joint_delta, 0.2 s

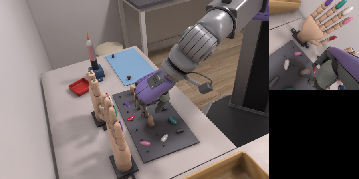R joints 11 83 148 -33 -59 35, 724 -219 860, -17 -20 -97, 77 -64 0, 10, tips 15 27 122, 15 68 123, 6 36 86, -8 31 78, -18 32 70. Torso joints 630. Base. Camera 1126 35 1312, -64 -47 -61, -52 85 -11

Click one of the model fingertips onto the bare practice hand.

R499498501498499504499t500500500i500500500m500500500r500500499l500500501 B500500500
